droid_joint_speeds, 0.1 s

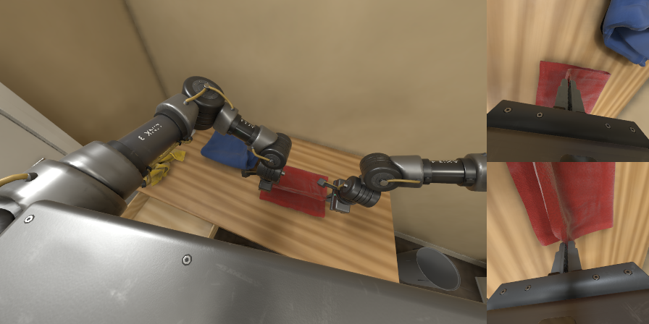R joints 84 40 -123 121 -57 -38 80, 435 -282 896, 27 -2 -96, 96 -9 27, 4. L joints 83 -6 -117 95 -66 -25 96, 458 -17 896, 27 -2 -96, 96 -9 27, 3. Torso joints 851. Base. Head 12 56. Camera 120 14 1535, 55 12 -83, 21 -98 0

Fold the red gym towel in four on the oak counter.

[-0.23, 0.00, -0.01, -0.14, 0.16, -0.04, -0.17, 1.00, -0.19, 0.00, -0.07, -0.12, 0.10, -0.04, -0.12, 0.95, 0.001, 0.000, 0.000, 0.00, 0.00, 0.00]
